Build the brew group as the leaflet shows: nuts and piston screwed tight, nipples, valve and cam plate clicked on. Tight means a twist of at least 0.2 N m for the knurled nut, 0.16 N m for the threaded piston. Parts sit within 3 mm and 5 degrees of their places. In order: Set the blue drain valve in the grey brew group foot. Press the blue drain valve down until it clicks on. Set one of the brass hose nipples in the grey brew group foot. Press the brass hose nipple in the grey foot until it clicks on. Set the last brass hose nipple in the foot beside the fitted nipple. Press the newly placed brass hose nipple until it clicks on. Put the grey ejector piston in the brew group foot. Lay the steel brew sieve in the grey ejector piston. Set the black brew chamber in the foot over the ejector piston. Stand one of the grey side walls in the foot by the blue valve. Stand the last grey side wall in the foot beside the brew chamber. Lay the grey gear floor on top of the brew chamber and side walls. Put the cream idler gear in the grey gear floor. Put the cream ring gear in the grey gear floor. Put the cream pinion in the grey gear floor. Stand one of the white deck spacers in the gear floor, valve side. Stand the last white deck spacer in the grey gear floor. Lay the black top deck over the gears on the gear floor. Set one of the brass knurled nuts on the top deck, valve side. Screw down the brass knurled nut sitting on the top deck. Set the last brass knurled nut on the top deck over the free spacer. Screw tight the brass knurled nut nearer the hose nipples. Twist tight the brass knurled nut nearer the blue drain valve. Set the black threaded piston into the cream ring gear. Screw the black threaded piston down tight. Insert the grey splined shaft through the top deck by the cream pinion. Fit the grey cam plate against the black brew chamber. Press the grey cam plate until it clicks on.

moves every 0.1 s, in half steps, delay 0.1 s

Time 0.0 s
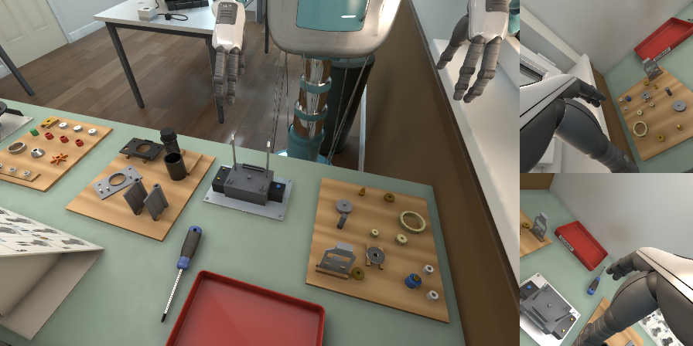C548 R486569374500600500482500402096t515488623i521606624m504606625e443536453 L589561365500600500518500598096t515512623i521394624m504394625e650546420

hold
B503498501
B510492503
B519483506
B529475509
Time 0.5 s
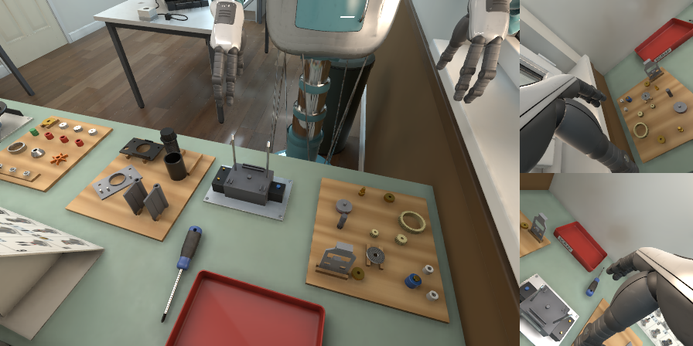C548 R484568372500600500482500402096t515488623i521606624m504606625e442536451 L587561363500600500517500598096t515512623i521394624m504394625e649546419

B537468511
B542464512
B546461514
B548460514
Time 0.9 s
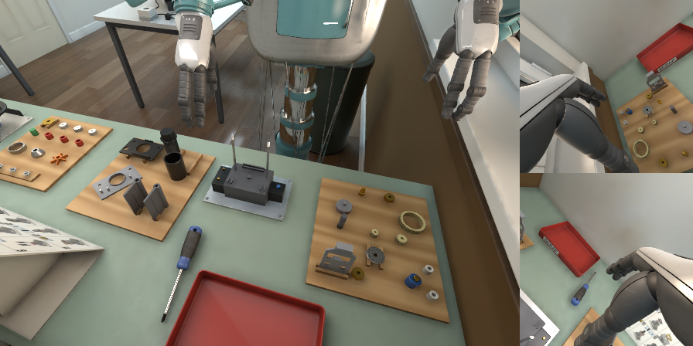C548 R471569355500600500486500401096t515488623i521606624m504606625e428536435 L574561350500600500514500599096t515512623i521394624m504394625e636546409

B547460514
B544463513
B539467512
B532472510
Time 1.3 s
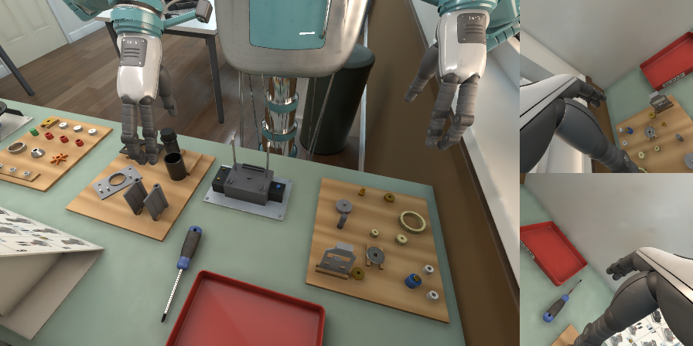C548 R455569332500600501491501400096t515488623i521606624m504606625e406536407 L558561332500600500509500600096t515512623i521394624m504394625e615546392

B524479508
B515487505
B506495502
hold
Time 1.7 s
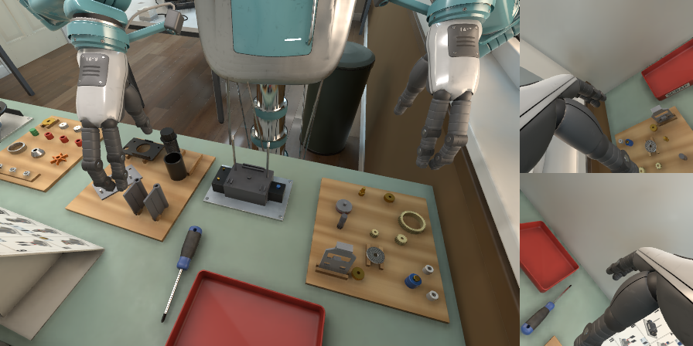C548 R450569323500600501492501400096t515488623i521606624m504606625e400536398 L553562326500600500508500600096t515512623i521394624m504394625e610546387

hold
hold
hold
hold
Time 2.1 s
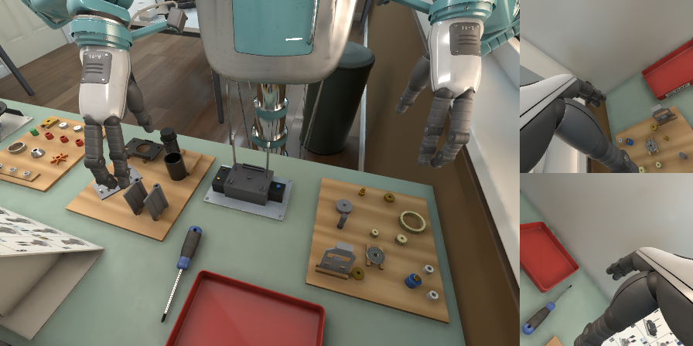C548 R451569324500600500492500400096t515488623i521606624m504606625e400536398 L554561326500600500508500600096t515512623i521394624m504394625e610546387

hold
hold
Lm500501500
Li498500500m500515500
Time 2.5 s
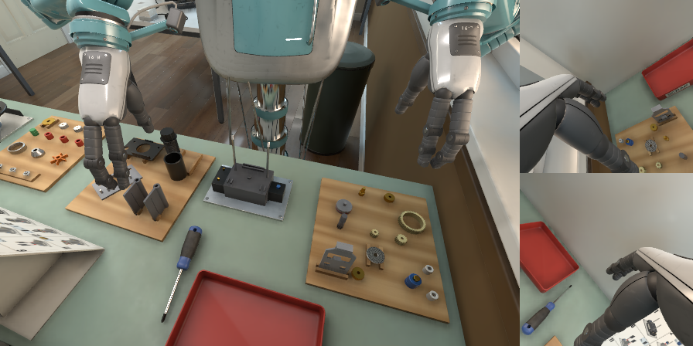C548 R451569324500600500492500400096t515488623i521606624m504606625e400536398 L554561326500600500508500600096t515512623i521394624m504394625e610546387

Li496500500m500547485
Li495500500m501555465
Lm502541453
Li498500500m502518464
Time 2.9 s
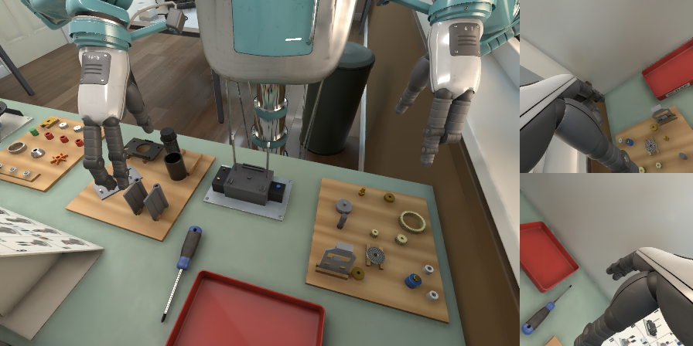C548 R451569324500600500492500400096t515488623i521606624m504606625e400536398 L554561326500600500508500600076t515512623i517395624m505447601e610546387

hold
hold
hold
L505514493500498500500t500495501i500505501
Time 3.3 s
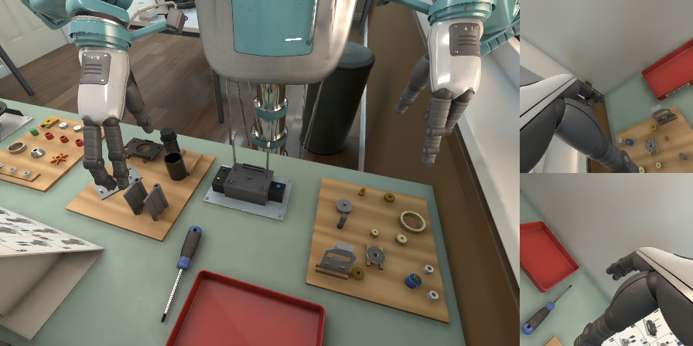C548 R451569324500600500492500400096t515488623i521606624m504606625e400536398 L554561326500600500508500600071t515512623i516395624m506457575e610546387

L512534486500494500500t500489501i500511501
L523564475500490500500t500487501i500512501
L532586463500488500500t500487500i500513500
L539606457500488500500t500488500i500513500
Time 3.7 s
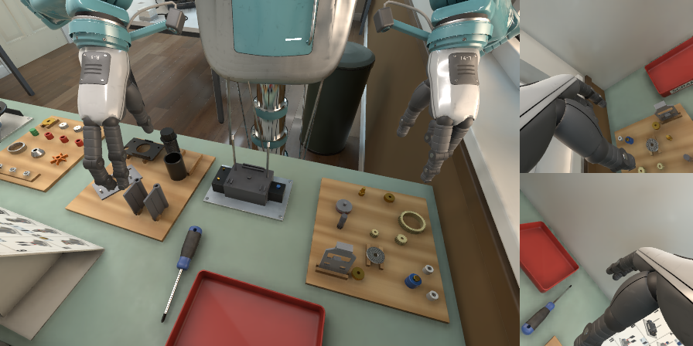C548 R451569324500600500492500400096t515488623i521606624m504606625e400536398 L557571322500600500503500600053t515500624i516407625m506457575e610548390

L540614454498486499500t500487500i500513500
L541618452498486499500t500487500i500513500
L541618452500486500500t500488500i500512500
L541618452499486502500t500490500i500505500
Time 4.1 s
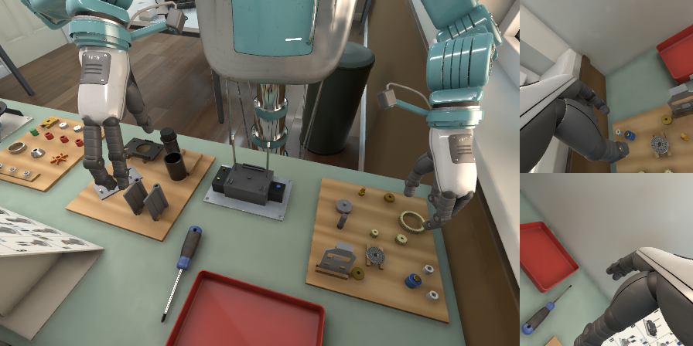C548 R451569324500600500492500400096t515488623i521606624m504606625e400536398 L566595312500600501493499600030t515485624i516423625m506457575e609555394

L541616452497486501500t500497500i500504500
L540612454498488499500t500498500
L534600458498488499500t500498500i500503500
L525574469498490499500t501485497i501514497m500500498
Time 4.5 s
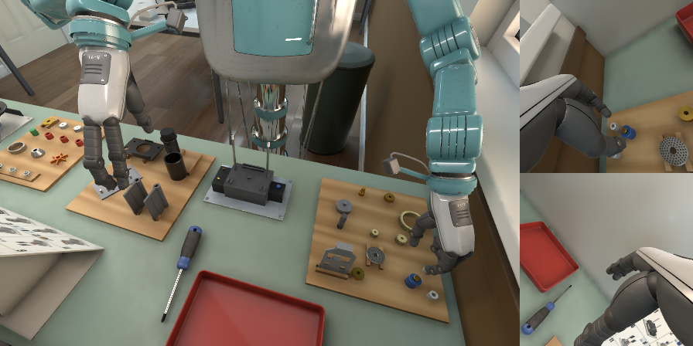C548 R451569324500600500492500400096t515488623i521606624m504606625e400536398 L575619302500600501483499599021t515479624i516429625m506457574e601559393

L515546480498492499500t500498500i500502500m500499500
L506520490i499497500
Li499493501m500500501
hold
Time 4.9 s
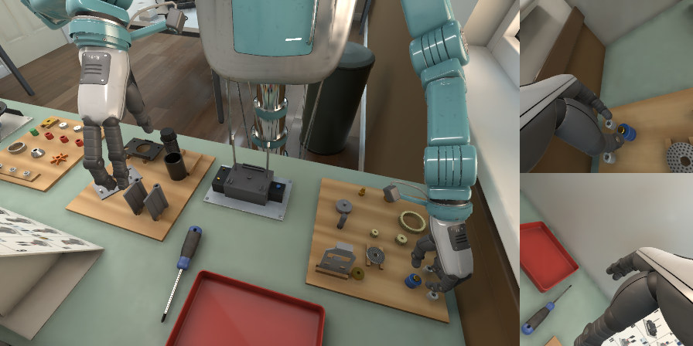C548 R451569324500600500492500400096t515488623i521606624m504606625e400536398 L578628299500600500478499598016t515475624i516431625m506456574e594560390

hold
L498518499
L498536499
L497542501
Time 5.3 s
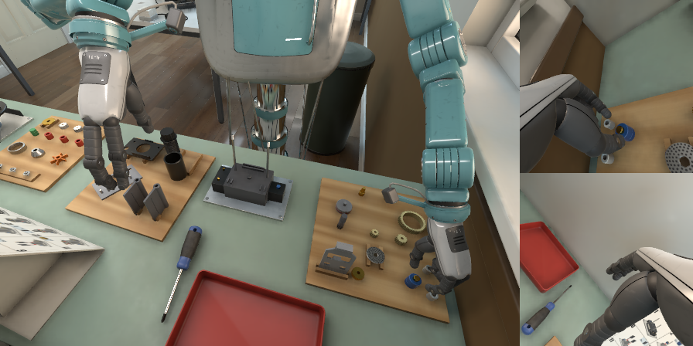C548 R451569324500600500492500400096t515488623i521606624m504606625e400536398 L577630299500600500478500598018t515476624i515430625m506457574e593560390

L500538500
L500524500498500499500
hold
hold
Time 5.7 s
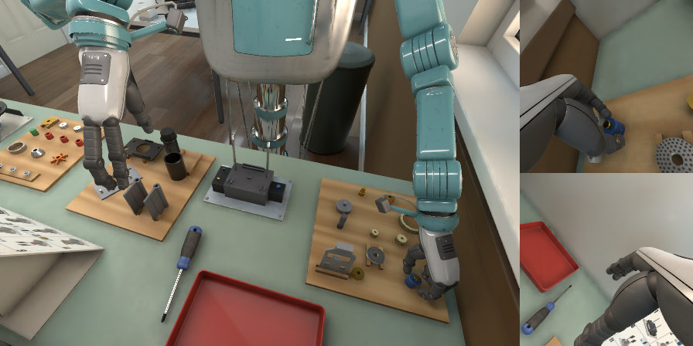C548 R451569324500600500492500400096t515488623i521606624m504606625e400536398 L577637299500600499478500598018t515476624i515430625m506457574e588561388

L502500501t500496500i500501500
Lt500494500i500503500
hold
Lt500495500i500503500
Lt500496500i500503500
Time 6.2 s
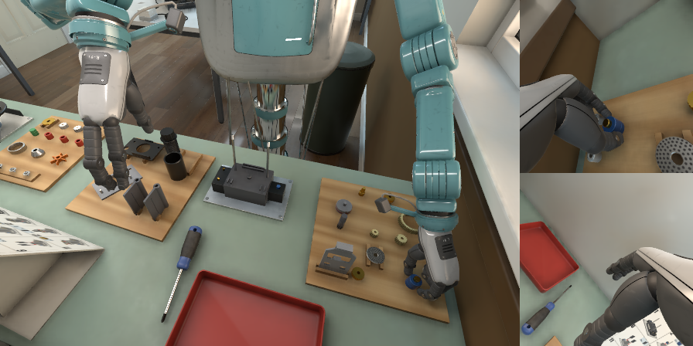C548 R451569324500600500492500400096t515488623i521606624m504606625e400536398 L577637299500600499478501598012t515472624i515432625m506457574e588561388

Lt500496500i500503500
Lt500498499i500501500
Lt500496498i500504499m500500497
hold
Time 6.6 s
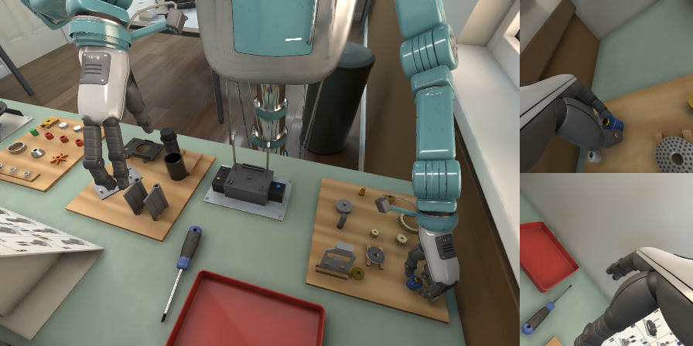C548 R451569324500600500492500400096t515488623i521606624m504606625e400536398 L577637299500600499478501598009t515469625i515433625m506457574e588561388

Lt500495499i500505499m500500497
Lm500500497
Li501505499m500500497
Lm500500497
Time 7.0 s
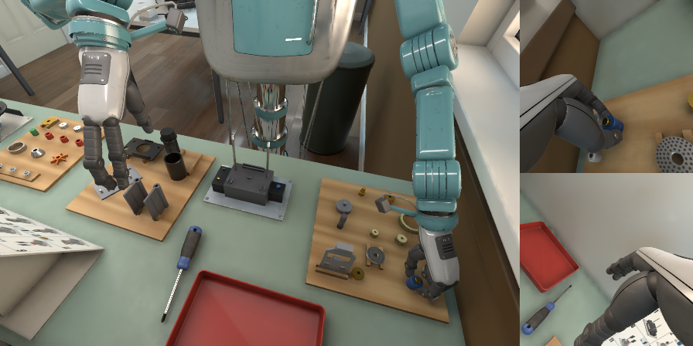C548 R451569324500600500492500400096t515488623i521606624m504606625e400536398 L577637299500600499478501598008t515469624i515433625m507457571e588561388

L500498500
L500486500m500499498
L497470503500502500500e526496506
L476452521500508500500e544500520
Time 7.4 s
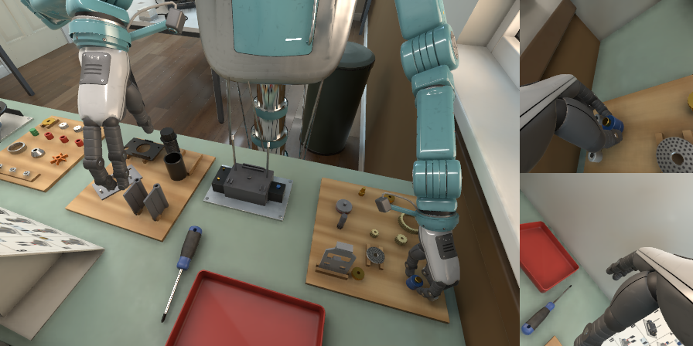C548 R451569324500600500492500400096t515488623i521606624m504606625e400536398 L577636299500600499478501598008t515469624i516433625m507456567e589561389

L453442541500512500500
L429446564500516500500
L415454576502520501500
L408466583502522501500
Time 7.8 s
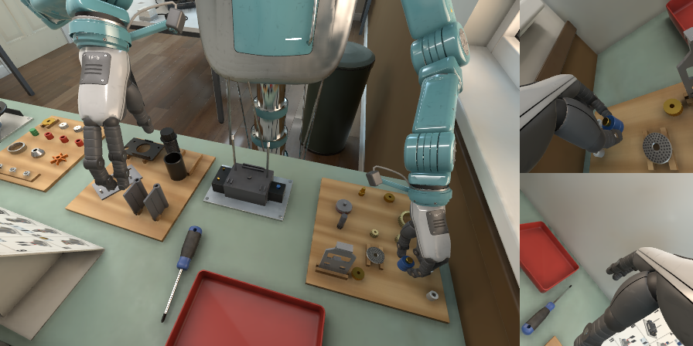C548 R451569324500600500492500400096t515488623i521606624m504606625e400536398 L568625307500600499486501599009t515469624i516433625m507456567e598563395

L405472585502520501500
L403478586500520500500e497518523
L403482586500520500500
L404488586502520501500
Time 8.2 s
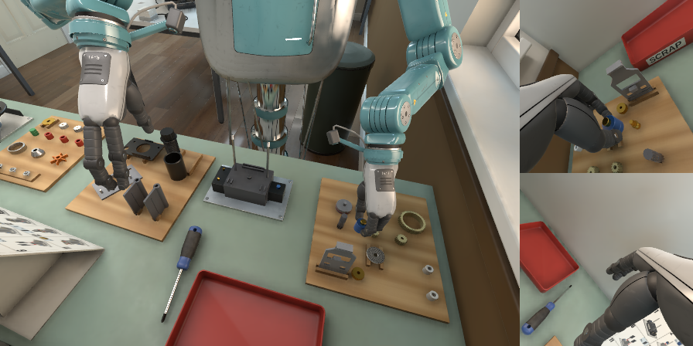C548 R451569324500600500492500400096t515488623i521606624m504606625e400537398 L546618327500600499503501600009t515469624i516433625m507456567e599568403

L403490586502520501500
L400496587502522501500
L403502584500522500500
L412514579500520500500e460520514
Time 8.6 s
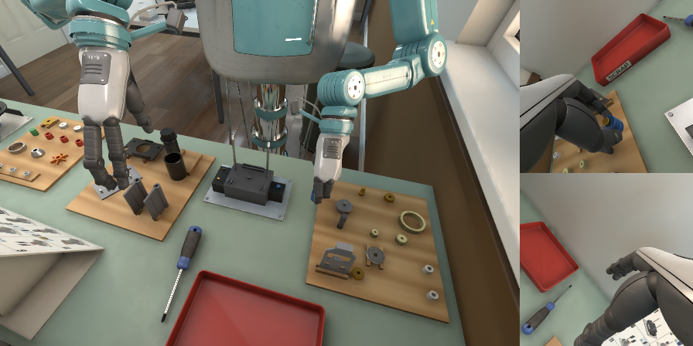C548 R451569324500600500492500400096t515488623i521606624m504606625e400536398 L527616343500600499517501599009t515469624i516433625m507456567e594572406

L425524569500518500500
L450532544502514501500
L474532522
L493518508
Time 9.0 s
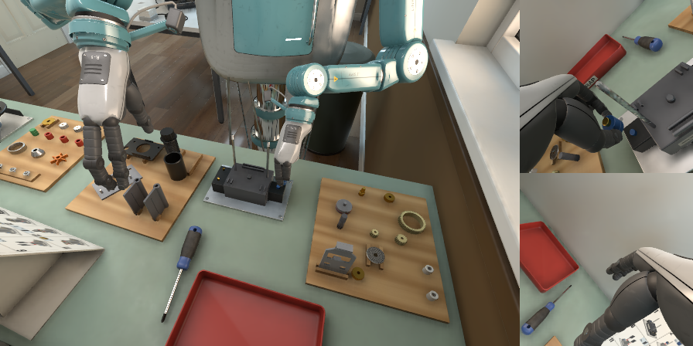C548 R451569324500600500492500400096t515488623i521606624m504606625e400536398 L512621357500600499529501596009t515469624i516433625m507456567e587576410

L499506502
L500500500500502500500
hold
L501500498500500500500
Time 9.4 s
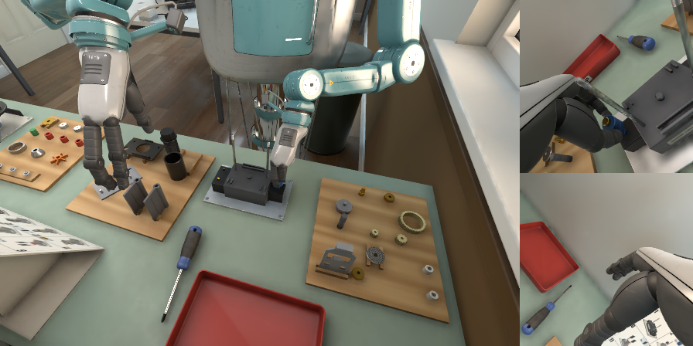C548 R451569324500600500492500400096t515488623i521606624m504606625e400536398 L511623358500600500530500595009t515469624i516433625m507456567e586576410

L502502501
L501508503
L502516505
L501518503
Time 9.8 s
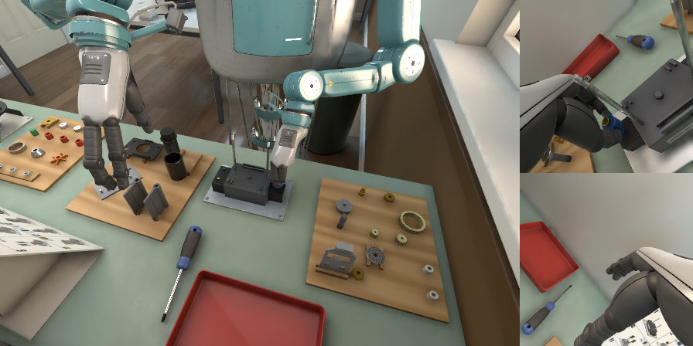C548 R451569324500600500492500400096t515488623i521606624m504606625e400536398 L511624358500600500530500595009t515469624i516433625m507456567e586576411

L502514501
L500508500
hold
hold
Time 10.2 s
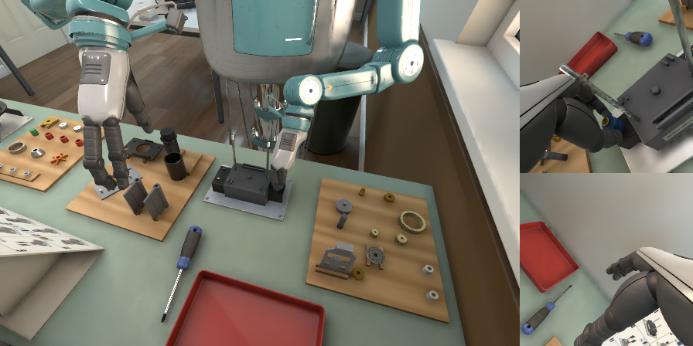C548 R451569324500600500492500400096t515488623i521606624m504606625e400536398 L511627359500600500530500595009t515469624i516433625m507456567e586577412

hold
Lt500498500i500503500
L500500500t501500500i500501500
Lt500501500i500499500
Lt500502500i500498500
Li500498500
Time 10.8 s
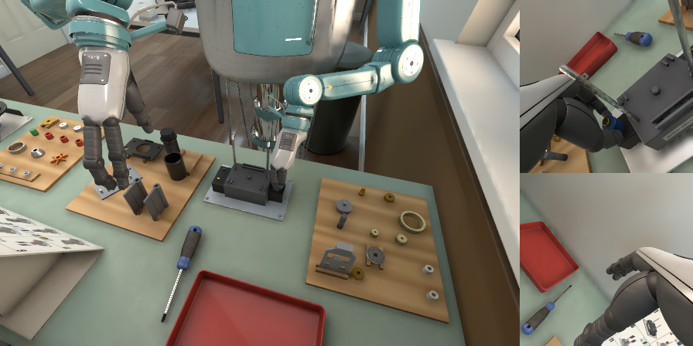C548 R451569324500600500492500400096t515488623i521606624m504606625e400536398 L511627359500600500530500595010t515470625i515433625m507456567e586577412

hold
Lt500503500m500500503
Lt500504500i500501500m500501505
Lt500503500m500501505
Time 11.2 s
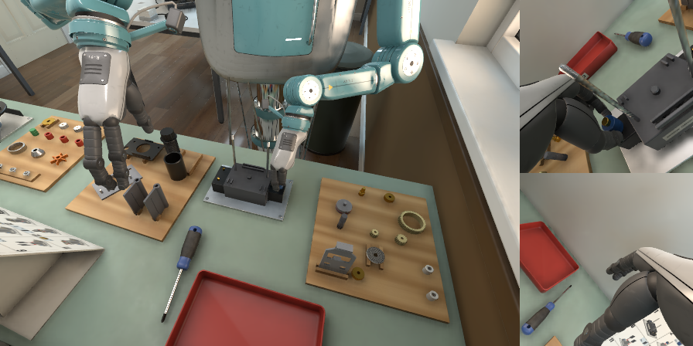C548 R451569324500600500492500400096t515488623i521606624m504606625e400536398 L511627359500600500530500595013t515471625i515431625m507456567e586577412

L500498500m500500502
L500492500m500500502
L500480500m500500502
L501464498
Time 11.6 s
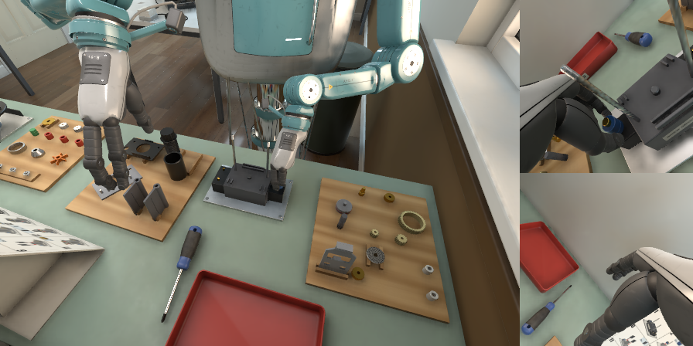C548 R451569324500600500492500400096t515488623i521606624m504606625e400536398 L511626359500600500530500595015t515474624i515432626m507457572e586577412

L499448493m500500502
L494452483t500501500i500499500
L489474469
L488498467t500501500
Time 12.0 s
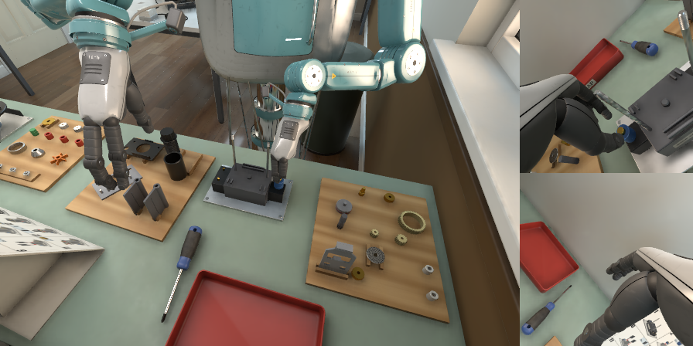C548 R451569324500600500492500400096t515488623i521606624m504606625e400536398 L510617357500600500530500595015t515474624i515431626m507457574e586575409

L492516477t500501500e489494485
L497522490
L501520498
L499518502
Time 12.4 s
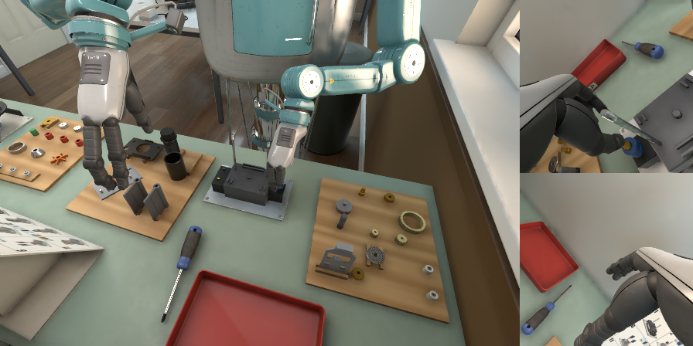C548 R451569324500600500492500400096t515488623i521606624m504606625e400536398 L509619352500600500530500595016t515475624i515431626m507457574e583574406

L501518503
L503518503
L505524504
L505528504
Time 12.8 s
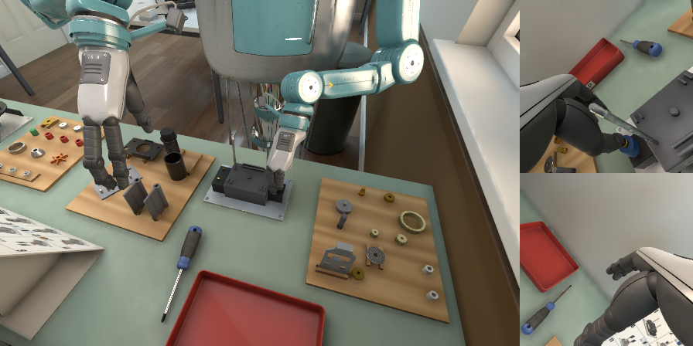C548 R451568324500600500492500400096t515488623i521606624m504606625e400536398 L508621352499600500531501595015t515473624i515431626m507457574e583575407

L507530505t499505501
L508528507t499510502
L510528508t499513503
L508530507t498516504
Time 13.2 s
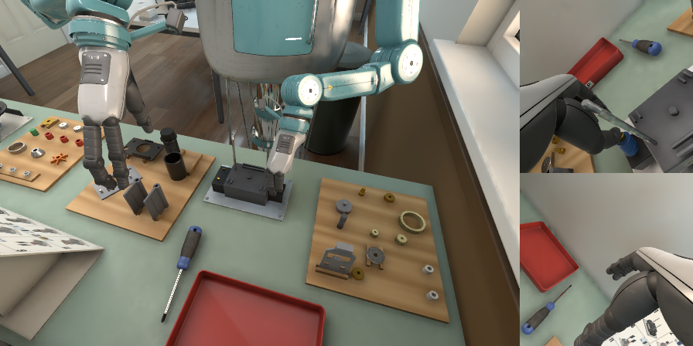C548 R451569324500600500492500400096t515488623i521606624m504606625e400536398 L508623352499600499531501595007t516466622i515431626m507457574e583575407

Lt498518504
Lt498521504
Lt497523504
Lt497525504
Lt497527504
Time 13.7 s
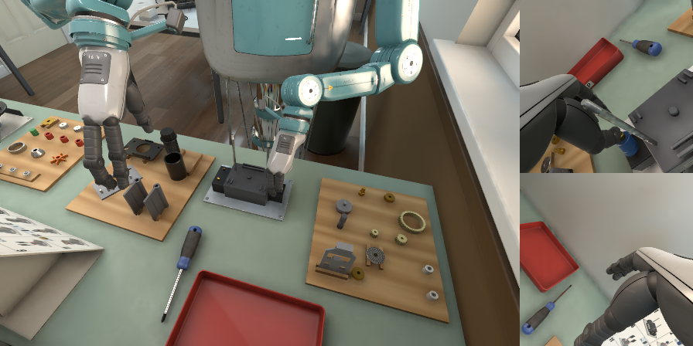C548 R451569324500600500492500400096t515488623i521606624m504606625e400536398 L508623352498600499531502595007t516466622i515431626m507457574e583575407

Lt497529504
L509528510t497530504
L509524510t497532503
L509522510t497531502
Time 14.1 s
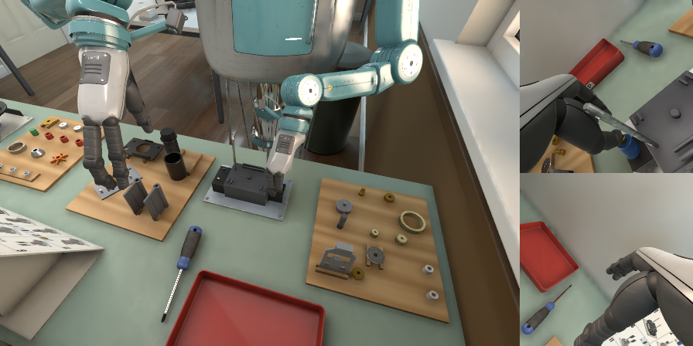C548 R450569324500600500492500400096t515488623i521606624m504606625e400536398 L508622351498600499531502595012t516471624i515431626m507457574e583575407

L508516507t498524500
L506510507t499514500
L499486497t501489500
L499484497t502480500
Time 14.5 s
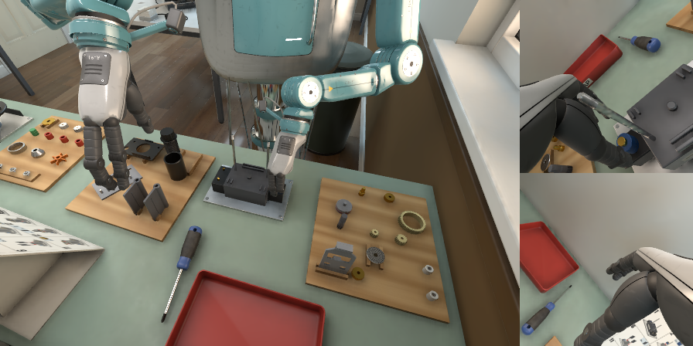C548 R451569324500600500492500400096t515488623i521606624m504606625e400536398 L509623353500600500530500595039t513498625i515431626m507457574e583575408

L499486497t502481499
L499488497t501488499
L498490499
L498492499t500498499
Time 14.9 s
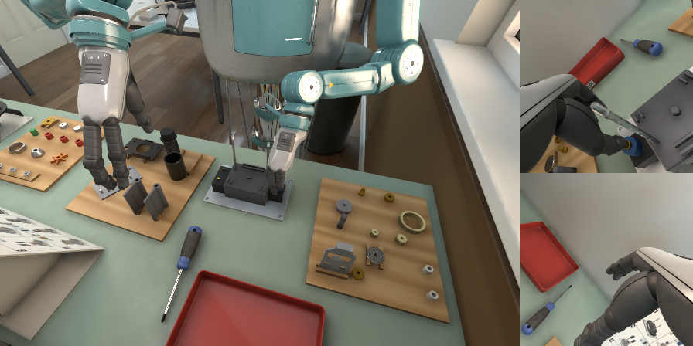C548 R451568324500600500492500400096t515488623i521606624m504606625e400536398 L509621352500600500530500595018t515477625i515431626m507457574e583575407

L500492500
hold
hold
L500500500
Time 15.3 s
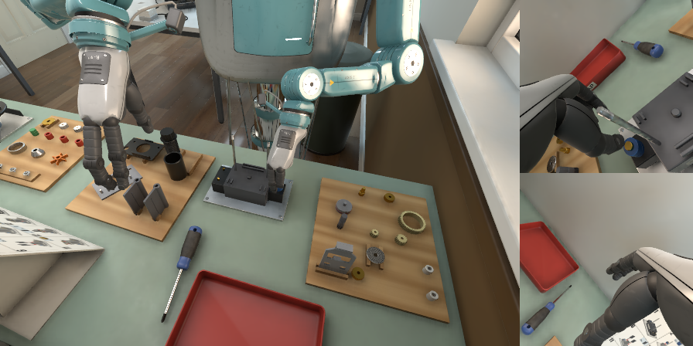C548 R451569324500600500492500400096t515488623i521606624m504606625e400536398 L509619352500600500530500595017t515476624i515431626m507457574e583575407

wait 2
L513492501499504497500t500496500i500505500
L532486502499508497500
L569490506497514497500t500496500i500505500e575480502
L599500512496522494500t500501500i500502499
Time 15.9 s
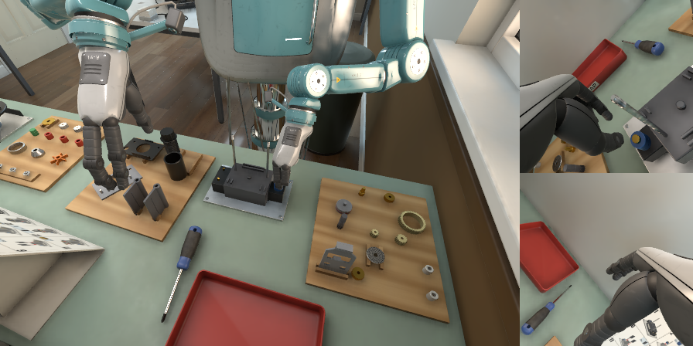C548 R450569324500600500492500400096t515488623i521606624m504606625e400536398 L513617352501600499534501594012t515473624i516435626m507457574e586574406

L621508515495526491500t501493499i501509498m500500498
L630514514497526492500t500499500i499500500m499500500
L632518515497526492500t500496499i500504499m499500500
L628522513497524492500t499501501i499496501m500500501
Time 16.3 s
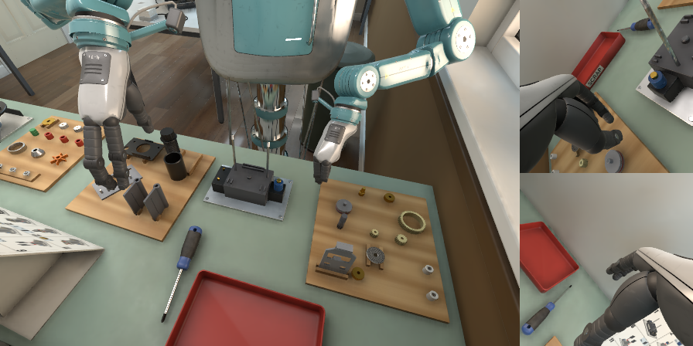C548 R451569324500600500492500400096t515488623i521606624m504606625e400536398 L540619355506600495551501586006t516469624i516439625m506457574e611565411

L622528513497524492500
L610530510497522492500e565428520
L579528508499518493500
L543524505500510496500
